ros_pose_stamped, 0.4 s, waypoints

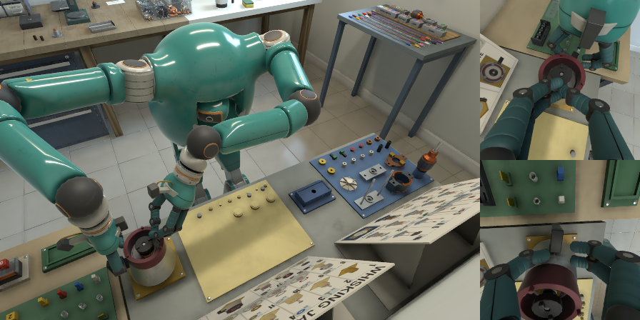R 466 -408 77, -1 -1 -100, -100 -1 1, 27, tips 0 -23 131, 12 21 130, -12 21 130. L 479 -311 138, 16 -62 -76, -97 -26 1, 0, tips 0 6 145, 12 -3 146, -12 -3 145. Base. Camera 849 -295 709, -61 32 -72, 46 89 1
right_pose: {position: {x: 0.4663, y: -0.4084, z: 0.0766}, orientation: {x: 0.712, y: -0.702, z: 0.000, w: 0.005}}
right_gripper: {position: 0.0270}
right_thumb: {thumb_x: 0.0000, thumb_y: -0.0227, thumb_z: 0.1308}
right_index: {index_x: 0.0115, index_y: 0.0215, index_z: 0.1305}
right_middle: {middle_x: -0.0115, middle_y: 0.0214, middle_z: 0.1305}
left_pose: {position: {x: 0.4787, y: -0.3105, z: 0.1384}, orientation: {x: 0.746, y: -0.570, z: 0.271, w: 0.211}}
left_gripper: {position: 0.0000}
left_thumb: {thumb_x: 0.0000, thumb_y: 0.0056, thumb_z: 0.1447}
left_index: {index_x: 0.0115, index_y: -0.0035, index_z: 0.1459}
left_middle: {middle_x: -0.0115, middle_y: -0.0033, middle_z: 0.1454}
base: {forward: 0.0000, left: 0.0000, turn_left: 0.000}

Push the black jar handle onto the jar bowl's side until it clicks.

right_pose: {position: {x: 0.4660, y: -0.4082, z: 0.0803}, orientation: {x: 0.712, y: -0.702, z: -0.001, w: 0.005}}
right_gripper: {position: 0.0271}
right_thumb: {thumb_x: 0.0000, thumb_y: -0.0221, thumb_z: 0.1304}
right_index: {index_x: 0.0115, index_y: 0.0217, index_z: 0.1302}
right_middle: {middle_x: -0.0115, middle_y: 0.0214, middle_z: 0.1297}
left_pose: {position: {x: 0.4782, y: -0.3111, z: 0.1395}, orientation: {x: 0.746, y: -0.571, z: 0.270, w: 0.211}}
left_thumb: {thumb_x: 0.0000, thumb_y: 0.0033, thumb_z: 0.1446}
left_index: {index_x: 0.0115, index_y: -0.0029, index_z: 0.1459}
left_middle: {middle_x: -0.0115, middle_y: -0.0031, middle_z: 0.1457}
